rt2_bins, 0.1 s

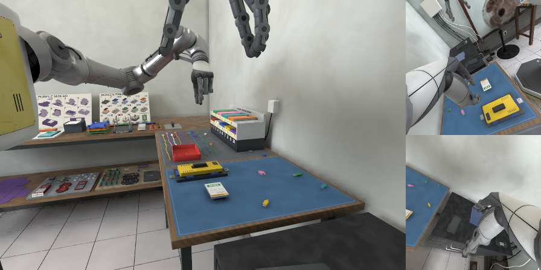R 514 -68 409, 0 0 -100, 100 0 0, 104, tips 9 -10 133, 25 112 135, 7 113 135, -11 113 131. L 507 387 294, -6 -5 -100, -25 97 -4, 15, tips 15 -28 134, 16 -72 135, 7 -47 81, -10 -43 71. Base. Camera 491 -381 364, 4 97 -25, 100 -4 -2

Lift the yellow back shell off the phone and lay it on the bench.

0 128 128 128 128 128 128 0 128 128 128 128 128 128 128 128 128 128 128 128 128 128 109 128 128 128 217 128 128 128 128 128 128 128 128 128 128 128 128 128 128 128
